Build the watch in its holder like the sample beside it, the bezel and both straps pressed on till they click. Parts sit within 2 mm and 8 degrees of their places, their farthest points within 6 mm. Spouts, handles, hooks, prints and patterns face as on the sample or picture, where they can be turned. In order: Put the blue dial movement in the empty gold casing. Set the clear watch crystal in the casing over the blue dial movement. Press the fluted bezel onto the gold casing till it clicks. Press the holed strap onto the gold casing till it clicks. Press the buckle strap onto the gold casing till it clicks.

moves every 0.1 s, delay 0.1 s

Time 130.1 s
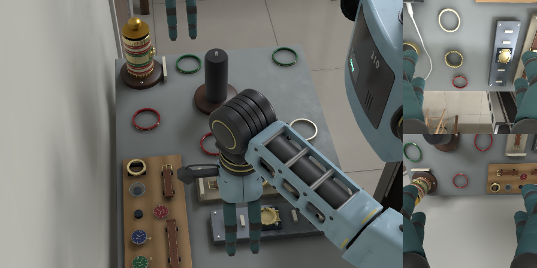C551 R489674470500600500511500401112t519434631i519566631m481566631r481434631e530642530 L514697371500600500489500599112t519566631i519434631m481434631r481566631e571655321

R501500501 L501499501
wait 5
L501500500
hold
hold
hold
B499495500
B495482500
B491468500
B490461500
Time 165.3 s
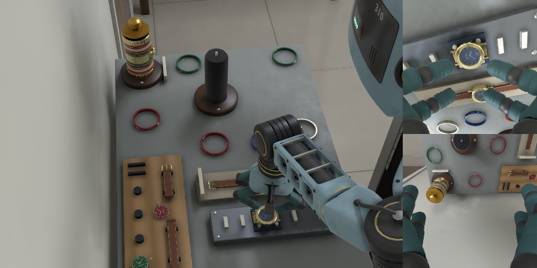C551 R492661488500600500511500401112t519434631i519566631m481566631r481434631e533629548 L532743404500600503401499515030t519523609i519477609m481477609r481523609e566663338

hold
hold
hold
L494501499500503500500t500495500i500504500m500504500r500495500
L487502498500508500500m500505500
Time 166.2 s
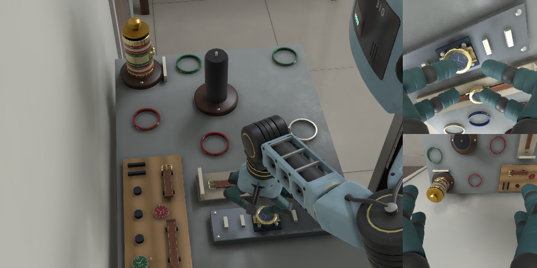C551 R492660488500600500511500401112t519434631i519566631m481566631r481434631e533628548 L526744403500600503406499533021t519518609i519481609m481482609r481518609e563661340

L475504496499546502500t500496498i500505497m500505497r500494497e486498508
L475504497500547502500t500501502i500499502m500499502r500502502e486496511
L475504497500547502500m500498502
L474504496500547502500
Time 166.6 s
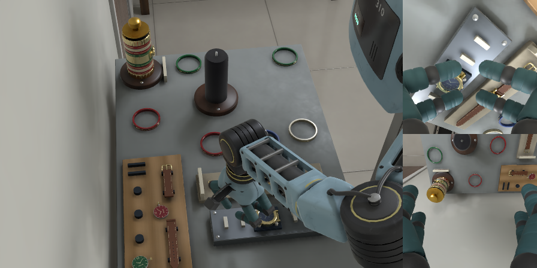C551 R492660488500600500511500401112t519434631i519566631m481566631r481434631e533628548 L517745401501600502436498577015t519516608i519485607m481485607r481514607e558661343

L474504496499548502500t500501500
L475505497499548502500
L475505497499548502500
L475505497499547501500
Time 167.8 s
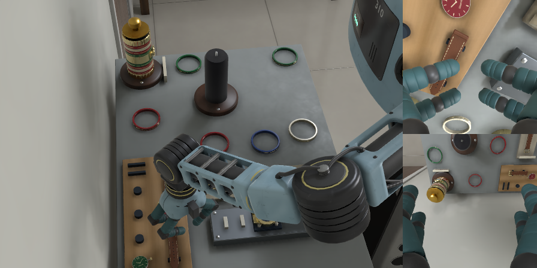C551 R492660488500600500511500401112t519434631i519566631m481566631r481434631e533629548 L489752397501600500587499550019t519518609i519483609m481482609r481518609e545664355

L488507498500528501500
L494506499500519501500
L498503500500510501500
L500501500
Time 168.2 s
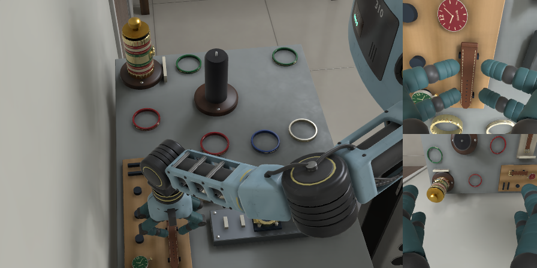C551 R492660488500600500511500401112t519434631i519566631m481566631r481434631e533629548 L484755396500600500599500515019t519518609i519483609m481482609r481518609e542667358

L501499500500501500500
L501499500
hold
hold
L501501500
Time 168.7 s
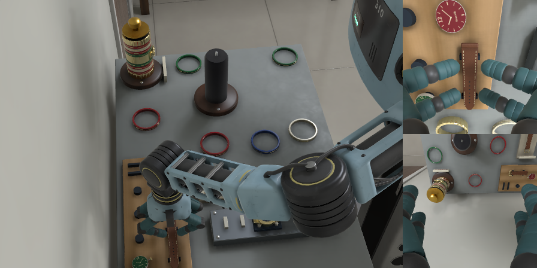C551 R492660488500600500511500401112t519434631i519566631m481566631r481434631e533629548 L483755396500600500599500511019t519518609i519483609m481482609r481518609e542667359

L501503500
L501507500
L501510499
L501512499
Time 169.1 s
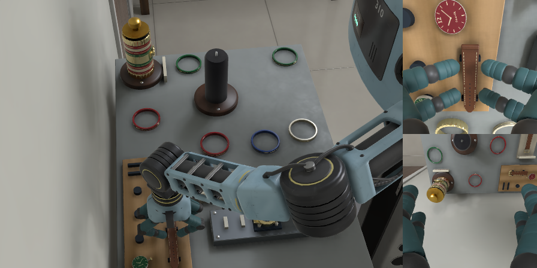C551 R492660488500600500511500401112t519434631i519566631m481566631r481434631e533629548 L483757396500600500599500511019t519518609i519483609m481482609r481518609e542668359

L502511500
L501508500
L501506500
hold
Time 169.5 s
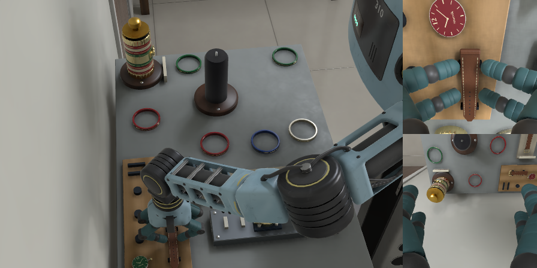C551 R492660488500600500511500401112t519434631i519566631m481566631r481434631e533629548 L483761396500600500599500511019t519518609i519483609m481482609r481518609e541670360

hold
hold
Lt500495500i500505500m500505500r500495500
hold
Lt500495500i500505500m500505500r500495500
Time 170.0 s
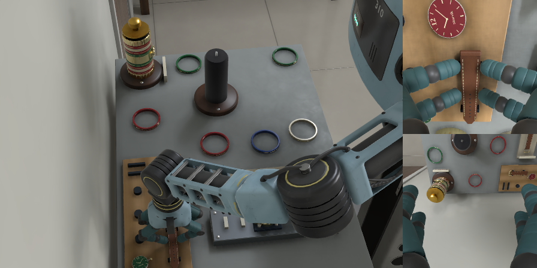C551 R492660488500600500511500401112t519434631i519566631m481566631r481434631e533629548 L483761396500600500599500511015t519516609i519484609m481484609r481516609e541670360

Lm500505500r500495500
Lt500499499i500502499m500502499r500498498
L501500500499500500500t500497498i500505497m500504497r500496497
Lm500505497r500495497
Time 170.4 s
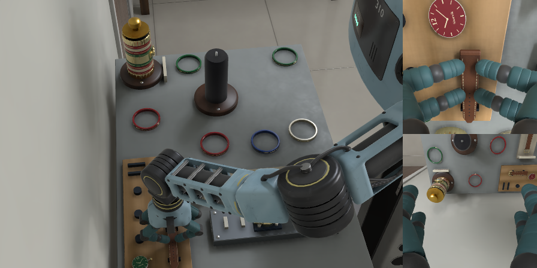C551 R492660488500600500511500401112t519434631i519566631m481566631r481434631e533629548 L483761396500600500599500511009t519513609i519487609m481488609r481512609e541670360

Lt500496498i500506497m500506497r500494497
Li500507496m500506496r500493496
Lt500495497m500507495r500493495
Li500508495r500492495
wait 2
L501497500
L503491501500499500500
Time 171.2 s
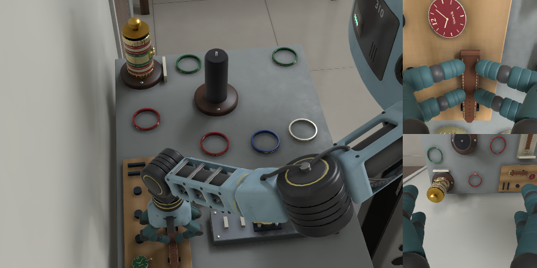C551 R492660488500600500511500401112t519434631i519566631m481566631r481434631e533629548 L483761396500600500599500511009t519513609i519487609m481488609r481512609e541670360

L510478502500497500500
L521467503500493500500e510477484
L539466505499480500500
L555472507499465499500m500508494r500492494
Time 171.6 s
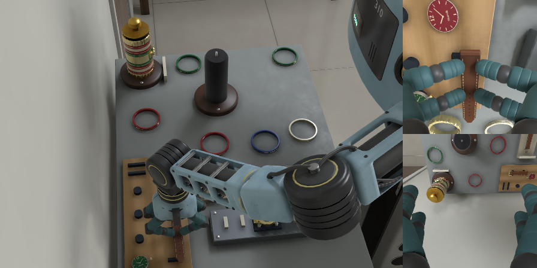C551 R492660488501600500511500401112t519434631i519566631m481566631r481434631e533628548 L487753396500600499599500516009t519513609i519487609m481488609r481512609e543666357

L566482509498454498500
L569490509498450498500
L570496509497449498500
L570499509497449499500
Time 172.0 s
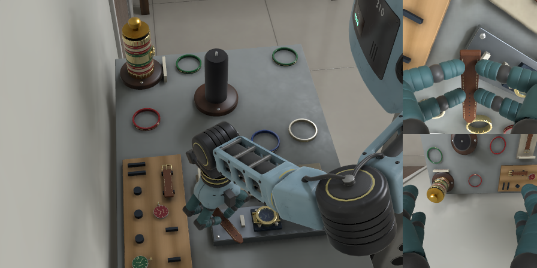C551 R492660488500600500511500401112t519434631i519566631m481566631r481434631e533628548 L509747400501600497577501564009t519513609i519487609m481488609r481512609e552660348

L570503510497449499500
L568505510496450499500e513506490
L562508509496454499500
L554510507497460499500
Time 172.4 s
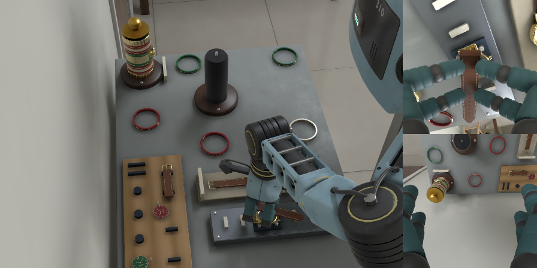C551 R492660488501600500511500401112t519434631i519566631m481566631r481434631e533628548 L533748403504600495526504597009t519513609i519487609m481488609r481512609e559662342

L539510505498470500500
L525509503498480500500
L513506502499489500500
hold
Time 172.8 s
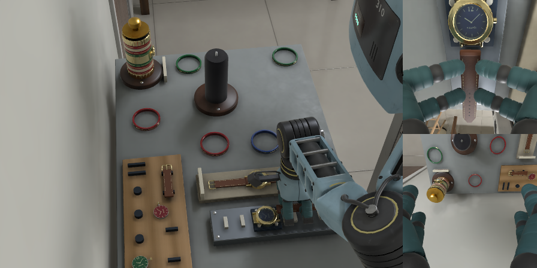C551 R492660488500600500511500401112t519434631i519566631m481566631r481434631e533628548 L546752405505600493491507599009t519513609i519487609m481488609r481512609e561665341

L502501501500499499500
hold
hold
L501502500499500500500
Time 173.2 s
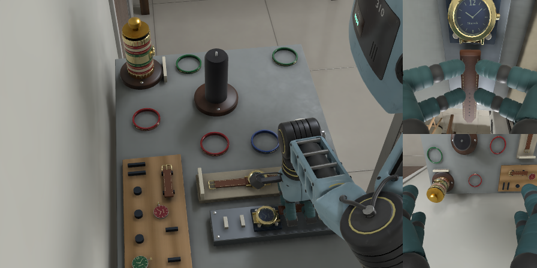C551 R492660488500600500511500401112t519434631i519566631m481566631r481434631e533628548 L547752405506600493489507599009t519513609i519487609m481488609r481512609e561666341

L500504500498500500500
L500508500496501500500
L500511500495501500500
L500510500495501500500
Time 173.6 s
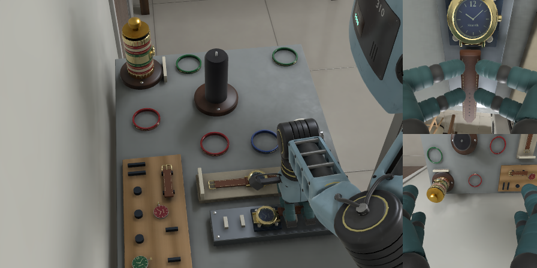C551 R492660488500600500511500401112t519434631i519566631m481566631r481434631e533628548 L546754405507599490490510599009t519513609i519487609m481488609r481512609e559667342

L500508500496501500500
L500505500
hold
L500501501
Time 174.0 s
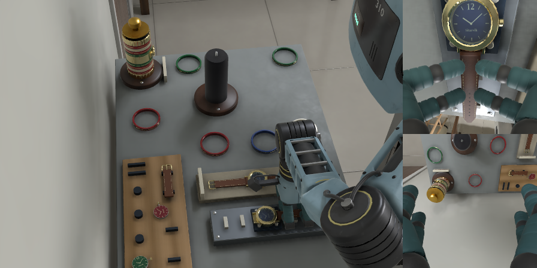C551 R492660488500600500511500401112t519434631i519566631m481566631r481434631e533628548 L546757404507599486491515598009t519513609i519487609m481488609r481512609e555668345

hold
L500501501504499501500
L500501501508499501500
L500502500510499501500
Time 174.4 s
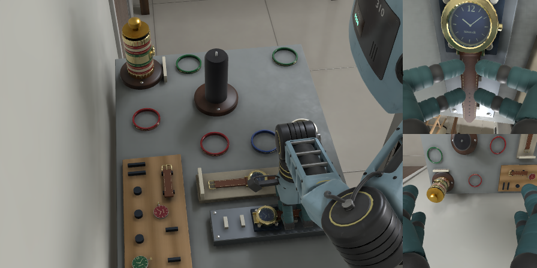C551 R492660488500600500511500401112t519434631i519566631m481566631r481434631e533628548 L546758405506599488490512599009t519513609i519487609m481488609r481512609e556669345

L501502500510500501500
L501501500507500501500
L501501500504500500500
hold
